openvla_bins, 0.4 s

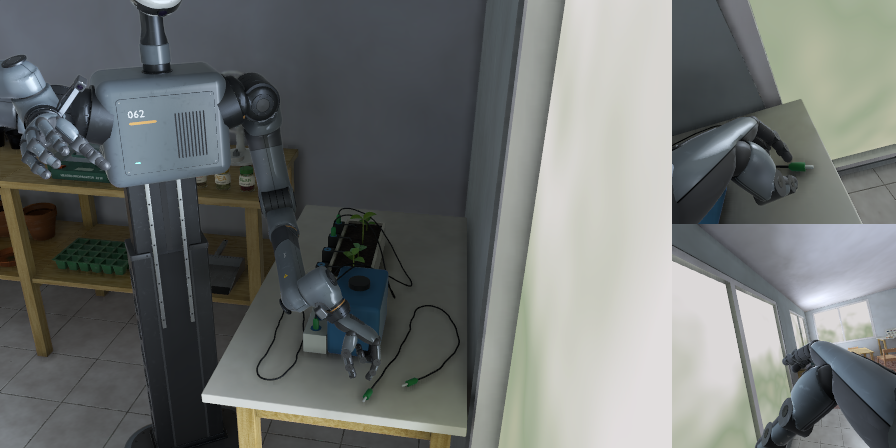R -409 -103 1051, 75 63 -20, -24 -2 -97, 96, tips 17 -13 122, 29 106 123, 6 107 125, -18 107 121. L 57 337 1490, -5 99 10, -100 -5 -4, 9, tips 17 -29 124, 25 -64 125, 6 -44 75, -13 -40 67. Base. Camera 997, 1 -90 -43

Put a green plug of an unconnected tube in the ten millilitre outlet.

128 128 128 128 128 128 255 128 128 128 128 128 128 128 128 128 128 128 128 128 128 129 128 128 128 24 128 128 128 128 128 128 128 128 128 128 128 128 128 128 128
